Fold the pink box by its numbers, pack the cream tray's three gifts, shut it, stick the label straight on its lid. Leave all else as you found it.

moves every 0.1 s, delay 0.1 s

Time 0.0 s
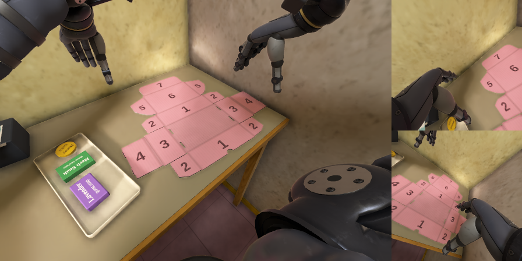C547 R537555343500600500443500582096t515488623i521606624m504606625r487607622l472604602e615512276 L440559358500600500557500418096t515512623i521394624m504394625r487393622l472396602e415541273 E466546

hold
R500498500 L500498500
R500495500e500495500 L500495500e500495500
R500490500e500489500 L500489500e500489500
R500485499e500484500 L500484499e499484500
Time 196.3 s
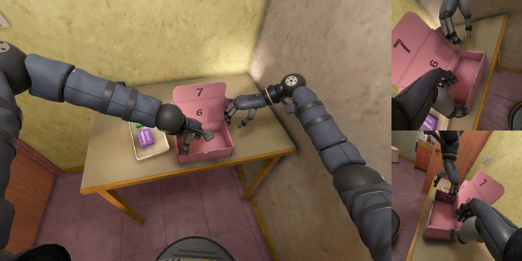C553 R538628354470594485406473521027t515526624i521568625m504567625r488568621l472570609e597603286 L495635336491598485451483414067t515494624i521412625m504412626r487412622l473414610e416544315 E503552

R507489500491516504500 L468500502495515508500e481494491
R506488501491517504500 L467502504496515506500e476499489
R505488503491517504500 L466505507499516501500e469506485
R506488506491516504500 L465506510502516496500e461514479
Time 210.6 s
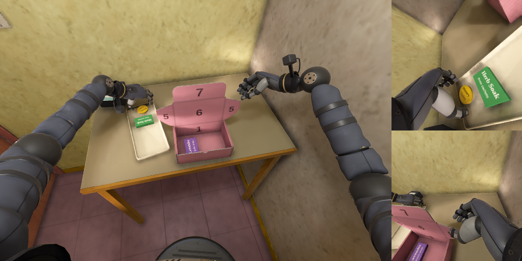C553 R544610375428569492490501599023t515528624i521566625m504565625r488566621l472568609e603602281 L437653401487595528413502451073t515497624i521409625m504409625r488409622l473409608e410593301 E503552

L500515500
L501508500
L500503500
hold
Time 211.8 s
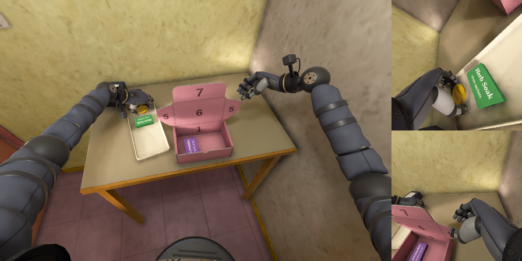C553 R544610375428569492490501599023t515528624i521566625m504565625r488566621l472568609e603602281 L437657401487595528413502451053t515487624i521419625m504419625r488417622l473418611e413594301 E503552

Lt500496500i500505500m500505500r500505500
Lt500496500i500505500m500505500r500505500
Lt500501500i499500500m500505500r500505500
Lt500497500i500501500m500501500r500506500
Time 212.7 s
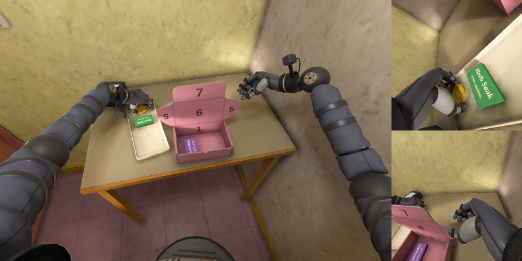C553 R544610375428569492490501599023t515528624i521566625m504565625r488566621l472568609e603602281 L437657401487595528413502451046t515483624i522423625m504423625r488429622l472410609e412594301 E503552

hold
Li499508499
hold
L500498499
L501487497e488495496
L502476492e478493492
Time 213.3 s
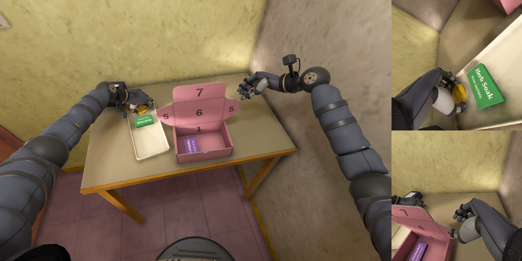C553 R544610375428569492490501599023t515528624i521566625m504565625r488566621l472568609e603602281 L437657400487595528413502450046t515483624i521423625m504423625r488429622l472410609e412594301 E503552

L504473481501500499500e469496482
L507477468501500498500e464499474
L509480459502499498500e462498469
L511482456502499498500e465496469
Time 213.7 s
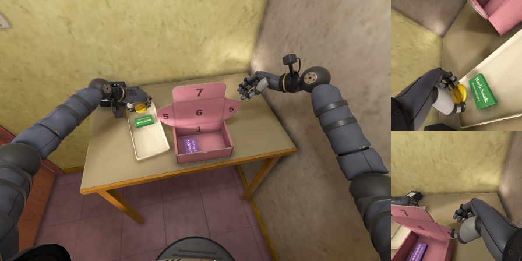C553 R544610375428569492490501599023t515528624i521566625m504565625r488566621l472568609e603602281 L440645388488595530414505450046t515483624i521423625m504423625r488429622l472410609e396592290 E503552

L512483455501499498500
L512482456501499498500
L511482456501500497500
L511482456501500497500
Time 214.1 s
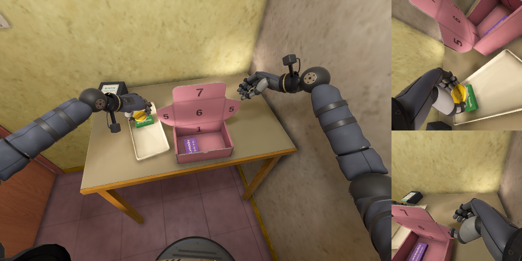C553 R544610375428568492490501599023t515528624i521566625m504565625r488566621l472568609e603602281 L444638369490594532414509449046t515483624i521423625m504423625r488429622l472410609e383589277 E503552

L513483456501499498500
L516485458501500498500
L522490461501501499500
L529495466502501500500
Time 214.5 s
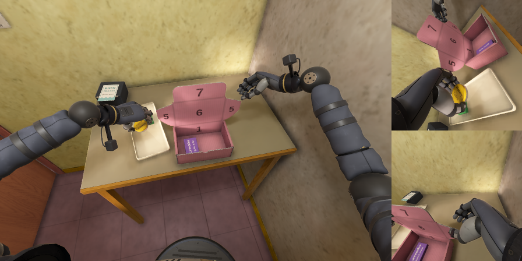C553 R544610375428568492490501599023t515528624i521566625m504565625r488566621l472568609e603602282 L452631351492594534415512449046t515483624i521423625m504423625r488429622l472410609e377586269 E503552

L536500475501501501500
L542503485
L546504496499500501500
L548504503498499502500
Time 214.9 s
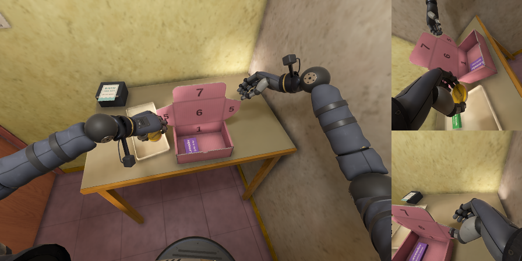C553 R544610375428569492490501599023t515528624i521566625m504565625r488566621l472568609e603602282 L469632344491593535414511450046t515484624i521423625m504423625r488429622l472410609e385596273 E503552

L548504506498499502500
L548504507498499501500
L548504506498498501500
L548504506498498502500
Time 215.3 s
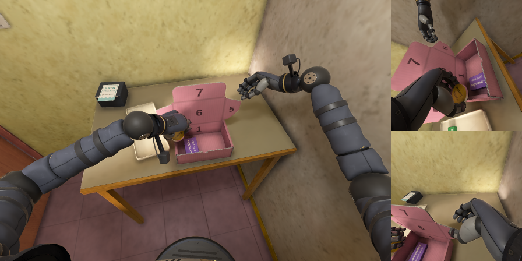C553 R544610375428569492490501599023t515528624i521566625m504565625r488566621l472568609e603602281 L490634347488594532415507447046t515484624i521423625m504423625r488429622l472410609e404606285 E503552

L549504506498499502500
L548505506498499501500t500488499
L544507506498499501500e541504516
L537513505499499501500e535503511
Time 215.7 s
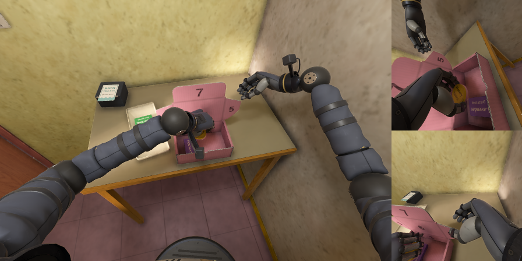C553 R544610375428569492490501599023t515528624i521566625m504565625r488566621l472568609e603602281 L510637349485595528416503445046t515484624i521423625m504423625r488429622l472410609e424610294 E503552

L524523504
L511533503500500500500
L503536502
L500533501
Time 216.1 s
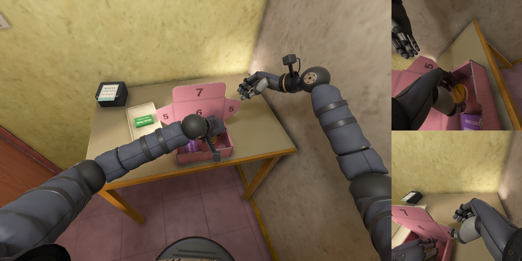C553 R544610375428569492490501599023t515528624i521566625m504565625r488566621l472568609e603602281 L517647351484595527417502445046t515484625i521423625m504423625r488429622l472410609e431612294 E503552

L499525500
L499517500
L500508500
L500504500t500490498i500506499m501504499
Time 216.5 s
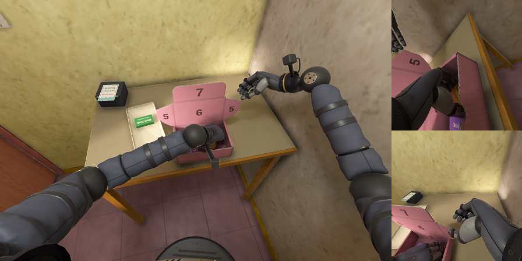C553 R544610375428569492490501599023t515528624i521566625m504565625r488566621l472568609e603602281 L517657351484595527416502445046t515484625i521423625m504423625r488429622l472410609e432615291 E503552

Lt500497500i500502500m500501500
Lt500501500i500499500m500499500r500499500l500499500
Lt500502500i500498500m500498500r500497500l500498499
Lt500503500i500497500m500497500r500496500l500496499
Lt500504500i500496500m500496500r500495500l500495498
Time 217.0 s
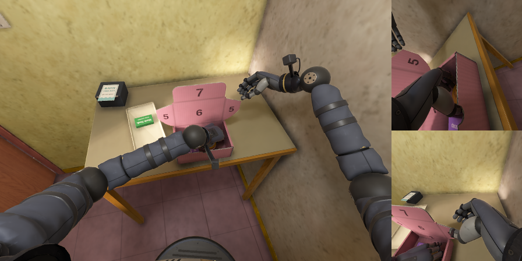C553 R544610375428569492490501599023t515528624i521566625m504565625r488566621l472568609e603602281 L517658351485595528416502445051t515486624i521421625m504421626r488427622l473409609e432616291 E503552

Lt500506500i500494500m500494500r500487500l499494498
Ll500499499
Lt500502500l500502501
Lr500498499l500504501
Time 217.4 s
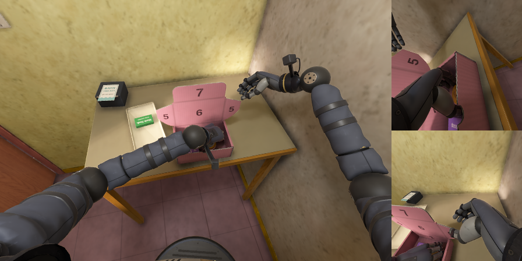C553 R544610375428569492490501599023t515528624i521566625m504565625r488566621l472568609e603602281 L517658351485595528416502445062t515492624i521415625m504415626r488414622l473407608e432616291 E503552

Ll500503501
Ll500503501
Ll500503501
hold
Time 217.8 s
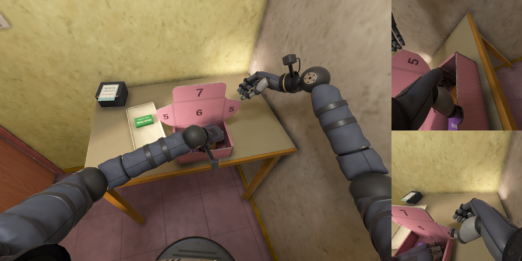C553 R544610375428569492490501599023t515528624i521566625m504565625r488566621l472568609e603602281 L517658351485595528416502445062t514492624i521415625m504415626r488414621l473412609e432616291 E503552

hold
L500483499
L500465498
L498457498
L494459496499500500500t500504500i500496500m500496500r500496500l500497499
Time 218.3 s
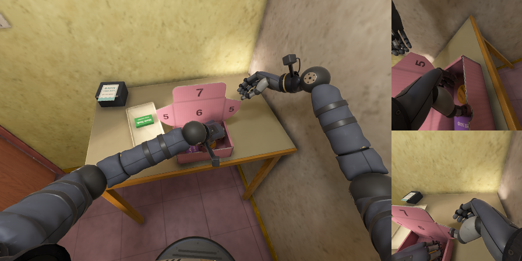C553 R544610375428569492490501599023t515528624i521566625m504565625r488566621l472568609e603602281 L517648351485595528416503445062t515492624i521415625m504415626r488414621l473412609e431613293 E503552

L482468493498501499500t500513500i500487500m500487500r500489500l500490497
L469480490498502498500t500513500m500487500r500489500l500490496
L458491488498502497500r500492500e456492489
L453496487497502497500i500498500
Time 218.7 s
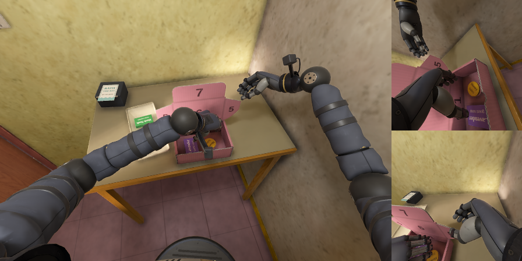C553 R544610375428568492490501599023t515528624i521566625m504565625r488566621l472568609e603602281 L507636347487596526416503447087t514504625i521403625m504402626r488403621l473403606e418609292 E503552

L451498487497502497500
L451499487497503497500
L452498487497503497500
L452498487497503497500
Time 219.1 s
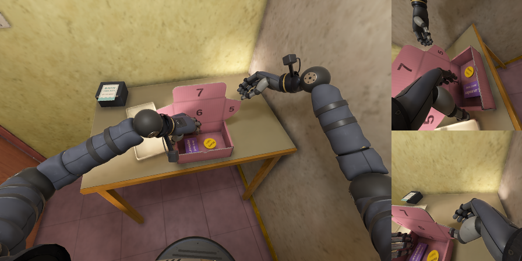C553 R544610375428568492490501599023t515528624i521566625m504565625r488566621l472568609e603602281 L486635341493597523414506450089t514505624i521401625m504401626r488401621l473402605e397603281 E503552

L451500490497503497500
L452501496496503497500
L454505506496503497500
L455509515496502496500
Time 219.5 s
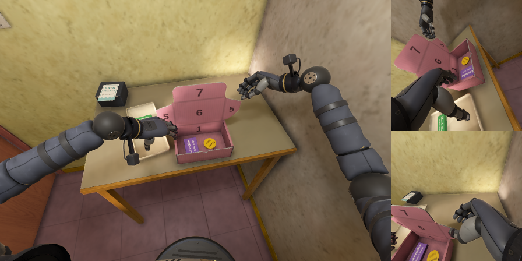C553 R544610375428568492490501599023t515528624i521566625m504565625r488566621l472568609e603602282 L466635338499598519412508454089t514505624i521401625m504401626r488401621l473402605e381592270 E503552

L459510523496502496500
L464510529496503497500
L474509536496504498500
L483508543496504500500
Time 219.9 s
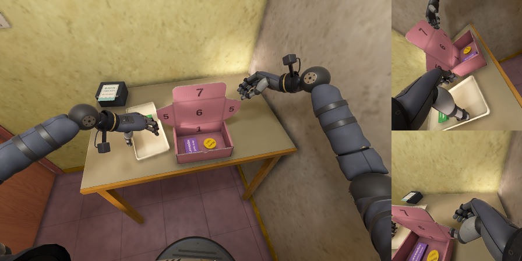C553 R544610375428569492490501599023t515528624i521566625m504565625r488566621l472568609e603602282 L449640349504599513410510456089t514505624i521401625m504401626r488401621l473402605e380589271 E503552

L490508548496504501500
L492508549495503502500
L492507548495503502500
L492506546496503502500
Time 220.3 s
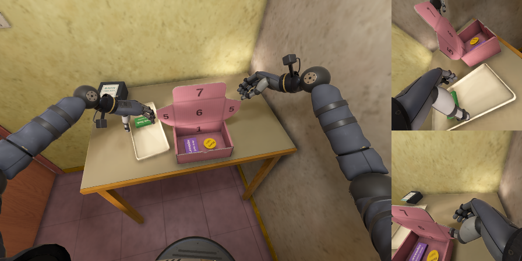C553 R544610375428569492490501599023t515528624i521566625m504565625r488566621l472568609e603602281 L444643369504600505408506461089t514505624i521401625m504401626r488401621l473402605e394593288 E503552

L494506537498503502500
L496504525499502502500
L497502512
hold
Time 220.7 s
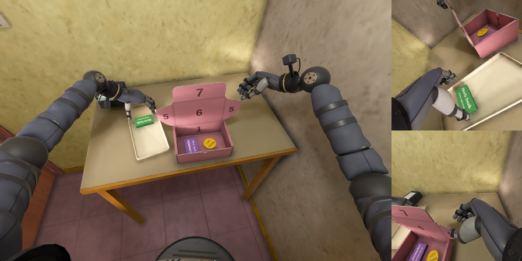C553 R544610375428569492490501599023t515528624i521566625m504565625r488566621l472568609e603602281 L442645382503600501406503465089t514505624i521401625m504401626r488401621l473402605e405590299 E503552

hold
hold
hold
hold
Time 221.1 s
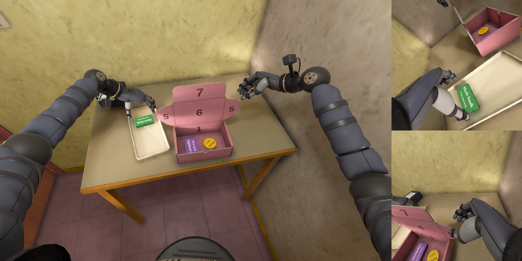C553 R544610375428569492490501599023t515528624i521566625m504565625r488566621l472568609e603602282 L442645383502600502406503465089t514505624i521401625m504401626r488401621l473402605e405590299 E503552

L500512500
L500523500
L501525500
L501520500
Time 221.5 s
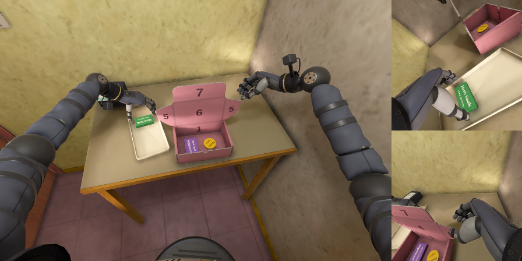C553 R544610375428569492490501599023t515528624i521566625m504565625r488566621l472568609e603602282 L442652383502600501407503465089t514505624i521401625m504401626r488401621l473402605e408593300 E503552

L500514500
L500509500
L500504500
hold
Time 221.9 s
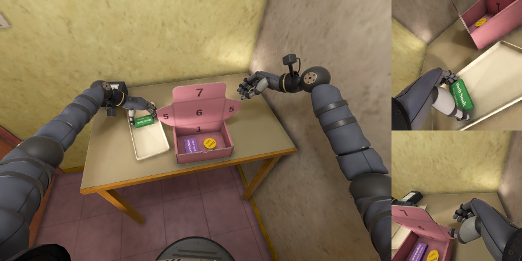C553 R544610375428569492490501599023t515528624i521566625m504565625r488566621l472568609e603602282 L442657383502600502407503464089t514505624i521401625m504401626r488401621l473402605e410594300 E503552

hold
Lt501495500i500505500m500504500r500505500l500499500
hold
Li500504500m500504500r500506500l500501500
Lt500496500i500504500m500505500r500505500l500503501
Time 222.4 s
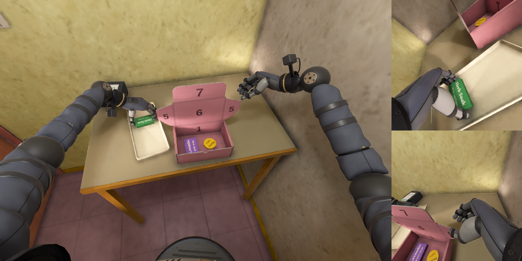C553 R544610375428569492490501599023t515528624i521566625m504565625r488566621l472568609e603602282 L442657383502600502407503465081t515501625i521406626m504404626r488405621l472401605e410594300 E503552

Lt500501500i500499500r500506500l500501501
Li500499500m500505500r500500501l500503502
Lt500495501i500502500m500499500r500501500l500508503
Lt500489501i500506500m500500499
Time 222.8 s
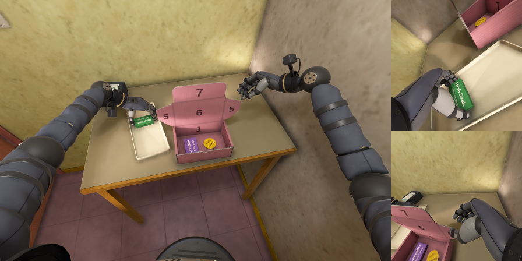C553 R544610375428569492490501599023t515528624i521566625m504565625r488566621l472568609e603602281 L442657383502600502407503465081t515503624i521406625m504409626r488408622l473404607e410594300 E503552

Lt500484501i500508501m500502500
Lm500505500r500503500
hold
hold
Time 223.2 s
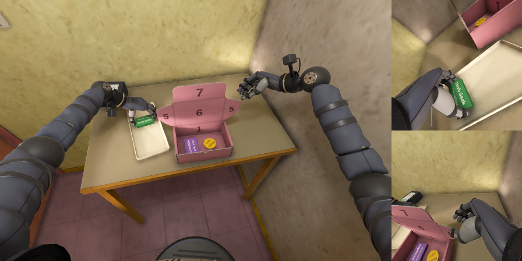C553 R544610375428569492490501599023t515528624i521566625m504565625r488566621l472568609e603602281 L442657383502600502407503465076t516499625i521408626m504408625r488408621l473411609e410594300 E503552

L501488496r500503500
L501476490500501500500
L503475477500502500500e470496482
L506480465501504499500e465498474
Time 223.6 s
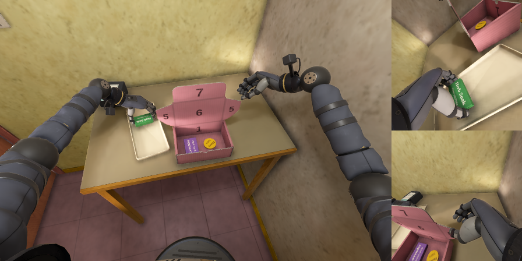C553 R544610375428568492490501599023t515528624i521566625m504565625r488566621l472568609e603602281 L442651380502600502406502465076t516499625i521408626m504408625r487409621l473411609e402593296 E503552

L507484457501505499500
L507486454501505499500
L508487452501505499500
L509487453500505499500
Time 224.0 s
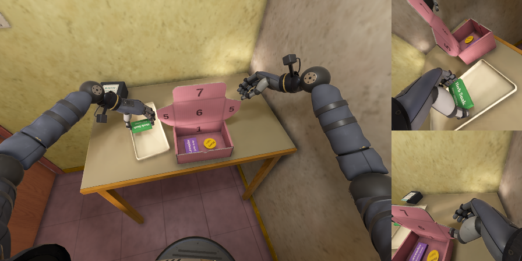C553 R544610375428568492490501599023t515528624i521566625m504565625r488566621l472568609e603602281 L445644361503600504404504472076t516499625i521408626m504408625r487409621l473411609e388592282 E503552

L514487458500505499500
L521487464500505500500
L532487473500505503500
L541487481500504504500
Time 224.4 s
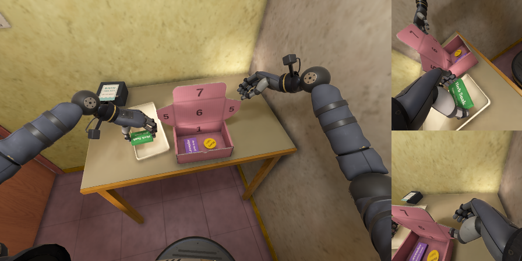C553 R544610375428569492490501599023t515528624i521566625m504565625r488566621l472568609e603602282 L451639346503600505402504478076t516499625i521408626m504408625r487409621l473411609e383590276 E503552

L546487486500504504500
L547489489500504504500t498488500r500503501
L547492495e527507527
L547497502499501501500
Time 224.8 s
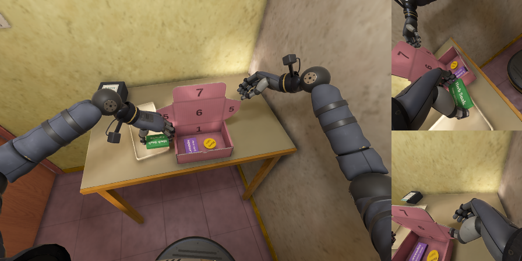C553 R544610375428569492490501599023t515528624i521566625m504565625r488566621l472568609e603602281 L472634339496600505401497485076t515499625i521409626m504408625r487409622l473411609e392593286 E503552

L546502510498500499500
L546505514498500497500t500487501r500502500
L545507516499499496500
L543508516499499496500
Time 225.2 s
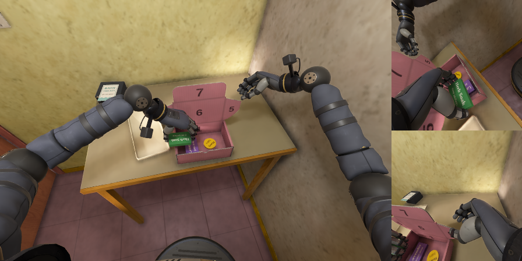C553 R544610375428569492490501599023t515528624i521566625m504565625r488566621l472568609e603602281 L492635343498600502401499485076t515500624i521409626m504408625r487409622l473411609e408598296 E503552

L534515513499499497500
L523524509499499498500
L511532506
L503533503501500499500
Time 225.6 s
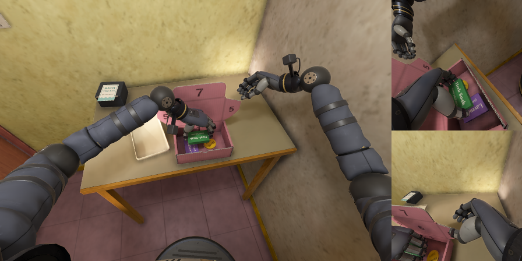C553 R544610375428569492490501599023t515528624i521566625m504565625r488566621l472568609e603602281 L505641348502600500401502484076t515499625i521409626m504408625r487409622l473411609e417601299 E503552

L499526501
L499517500
L500509500
L500504500t501491501i499505500m500503500r500502500
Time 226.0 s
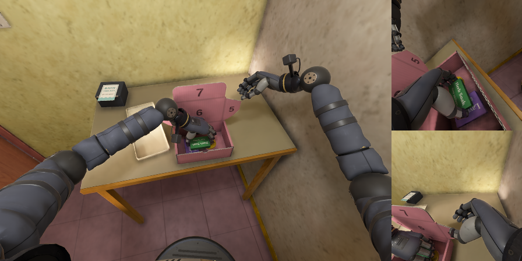C553 R544610375428569492490501599023t515528624i521566625m504565625r488566621l472568609e603602282 L506653349503600501401503484076t515499625i521409626m504408625r487409622l473411609e420605297 E503552

Lt500497500i500502500m500501500r500501500
Lt500501500i500499500m500499500r500499500l500499500
Lt500502500i500498500m500497500r500497500
Lt500502500i500496500m500496500r500496500l500497499
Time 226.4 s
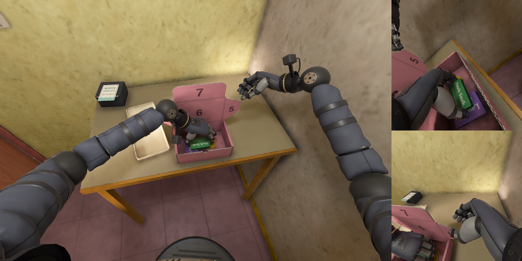C553 R544610375428569492490501599023t515528624i521566625m504565625r488566621l472568609e603602282 L506653349503600501401503484079t515502624i521407626m504407625r487408622l472410609e420606297 E503552

Lt500503500i500496500m500496500r500495500l500496499
Lm500496500r500496500l500496499
hold
Li500499500m500498500r500498500l500495498
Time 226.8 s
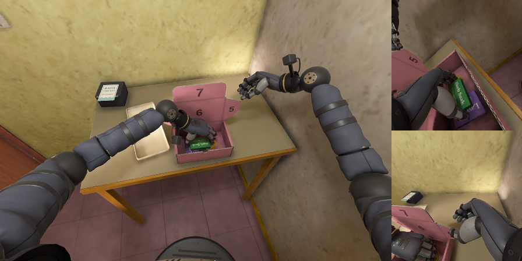C553 R544610375428569492490501599023t515528624i521566625m504565625r488566621l472568609e603602282 L506653349502600501401503484087t515505624i521403626m504402626r487402622l472405607e420606297 E503552

Li500499500l500494497
Li500499500
Li500499500
Ll499498499
L500497500t500501500
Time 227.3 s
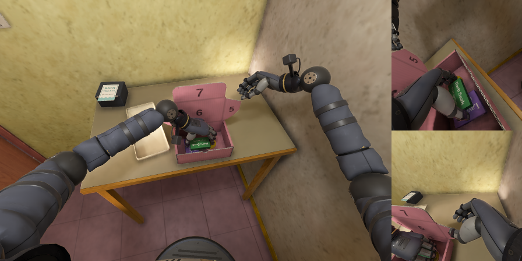C553 R544610375428569492490501599023t515528624i521566625m504565625r488566621l472568609e603602282 L506653349502600501401503484089t515505624i521401626m504401626r487401622l473402606e420606297 E503552

L500484499
L499469498
L496462497499499499500
L493462496497498496500t500495500i500503500m500504500r500503500l500505502
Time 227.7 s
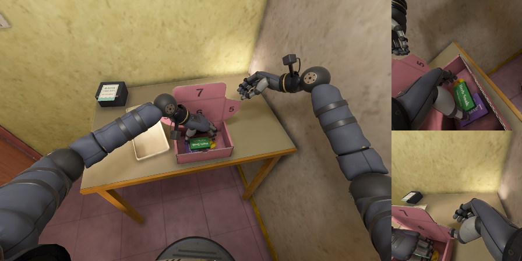C553 R544610375428569492490501599023t515528624i521566625m504565625r488566621l472568609e603602281 L506645348503600501401503483090t515506624i521401626m504401626r487401622l472403606e419604298 E503552

L488468494495495492500t500487500i500511500m500511500r500511500l500512503
L482476493493493490500i500511500m500511500l500512502
L479481492492491488500t500489500i500510500m500512500r500511500l499511500e473499484
L479483492491491486500t500489500i500510500m500512500r500511500
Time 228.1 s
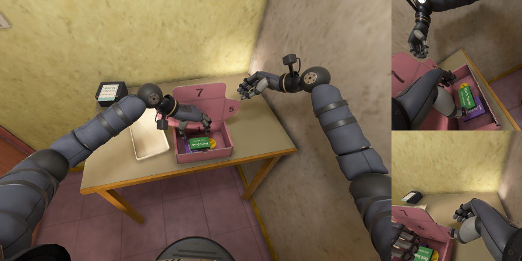C553 R544610375428568492490501599023t515528624i521566625m504565625r488566621l472568609e603602281 L499631345518598493405515473064t515493624i521413626m504414626r487413622l473419610e408601294 E503552

L479484493491491486500t500489500i500511500m500512500r500511500l500509499
L479484493491491486500t500490500i500511500m500512500r500512500l500511500
L479484492491491486500t500490500i500512500m500512500r500512500l500506500
L479484492491491486500t500490500i500506500m500506500r500506499l500504500
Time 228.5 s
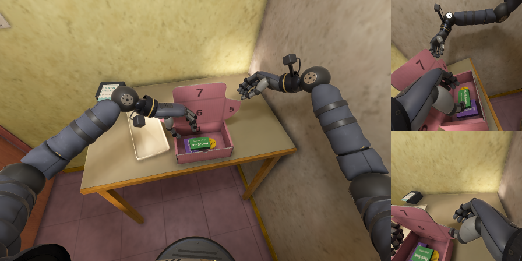C553 R544610375428568492490501599023t515528624i521566625m504565625r488566621l472568609e603602281 L491623341540590484415530457036t515479625i521428626m504430626r487428622l472430609e397602284 E503552

L479484493491490487500t500497500i500506500m500504500r500505499
L480485495491490487500t500496500r500503500
L481487500490489489500t500497499i500504499m500502499
L483489505490487492500t501491498i500506498m500503499
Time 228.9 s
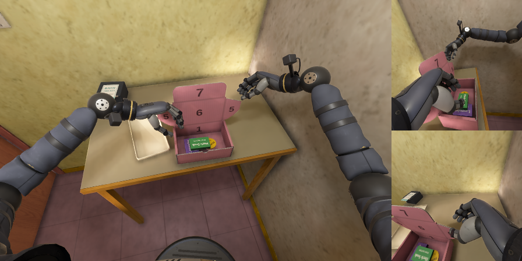C553 R544610375428568492490501599023t515528624i521566625m504565625r488566621l472568609e603602282 L483616340559579480429538440024t515473624i521434626m504434625r487433622l472431609e390602274 E503552

L484490509490486493500t500499500i500501500m500501500
L484490510489486494500i500498501
L484491511489486495500m500499500
L484491512490485495500i500499500
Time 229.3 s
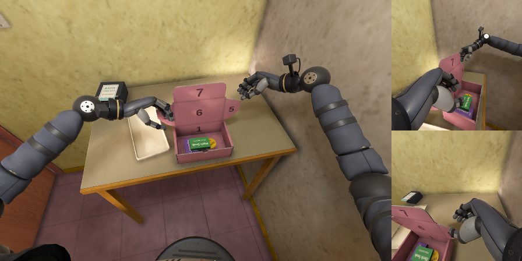C553 R544610375428568492490501599023t515528624i521566625m504565625r488566621l472568609e603602281 L476612344569570482448532421022t515472624i521434626m504435625r487434622l472431609e385599269 E503552

L484491511490485494500
L484491510490486494500
L485491511490486495500
L487493511490485495500
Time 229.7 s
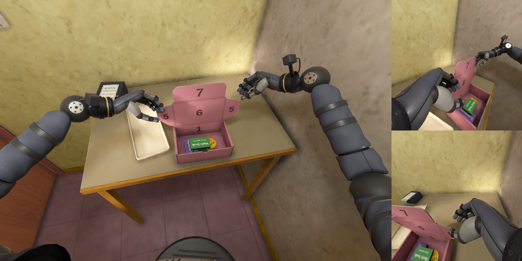C553 R544610375428569492490501599023t515528624i521566625m504565625r488566621l472568609e603602282 L470608348577562488466524409023t515472624i521434625m504434625r487434622l472431609e382597266 E503552

L491498512491484496500
L495502513491484497500
L497504513492483497500
L498505514492483497500
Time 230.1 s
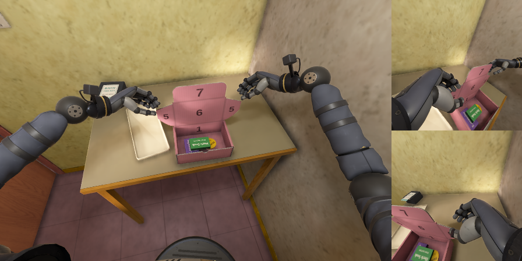C553 R544610375428569492490501599023t515528624i521566625m504565625r488566621l472568609e603602281 L467607355583556501493511401023t515472624i521434625m504434625r487434622l472431609e379592265 E503552

L499506513492483497500
L499506513493484497500
L499505510494487498500
L499503507496491499500
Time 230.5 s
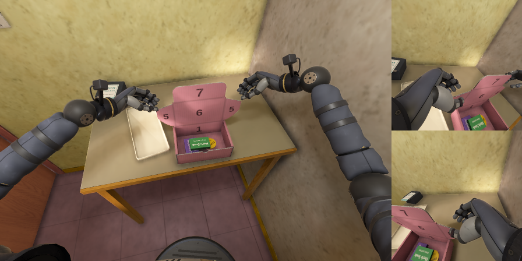C553 R544610375428569492490501599023t515528624i521566625m504565625r488566621l472568609e603602282 L466610360584553513514502401023t515472624i521434625m504434625r487434622l472431609e381596266 E503552

hold
hold
L500500500500499500500
hold
